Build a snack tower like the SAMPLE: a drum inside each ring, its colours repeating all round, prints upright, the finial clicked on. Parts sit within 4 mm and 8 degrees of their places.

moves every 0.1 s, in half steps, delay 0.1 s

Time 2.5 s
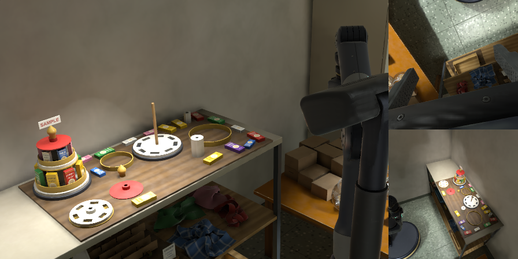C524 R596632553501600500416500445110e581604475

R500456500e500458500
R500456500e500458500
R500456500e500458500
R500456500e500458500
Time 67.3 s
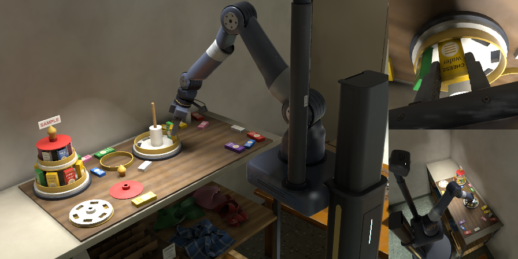C524 R469694686464593509493507401035e533575646

R503506497495500509500
R508506500493500517500
R512506502492500519500
R512506502493500515500
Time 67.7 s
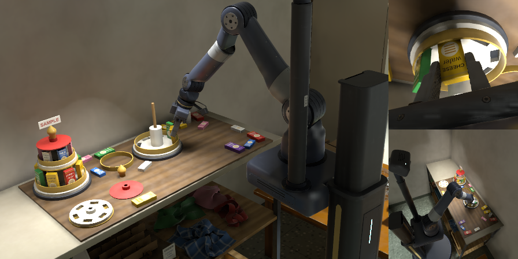C524 R469695686458590508492505400035e534576647

R510506503495500511500
R506502502
hold
hold
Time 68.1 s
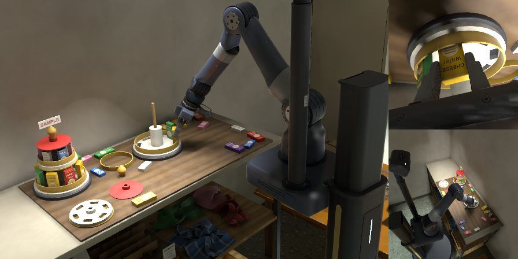C524 R470697687451587504492500400035e535577650

R502500499500500500515
hold
hold
hold
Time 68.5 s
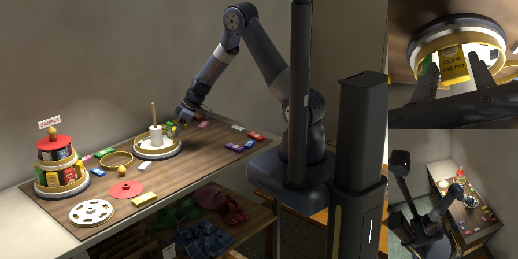C524 R470697687450587504492500400044e535577650

R502494501
R502484501
R504466499
R504446499498500499500
